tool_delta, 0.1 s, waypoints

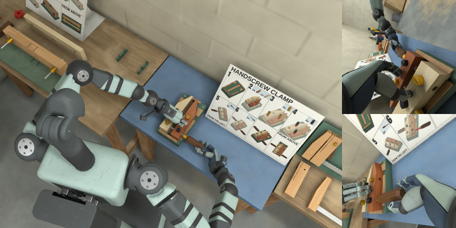R 123 1305 429, -83 1 56, 43 65 62, 37, tips 13 15 104, 20 64 105, 5 64 105, -8 34 55. L 29 1275 541, 23 94 26, -81 4 59, 48, tips 12 -9 105, 20 -70 105, 6 -70 105, -8 -34 55. Base. Camera 2215, 0 91 41, 100 0 0

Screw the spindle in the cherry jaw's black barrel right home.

R499501499498500434489t500506500i500493500m500495500r500500501 L501501503501501501499t501499500i500501500m500500500r500500500 B500500500
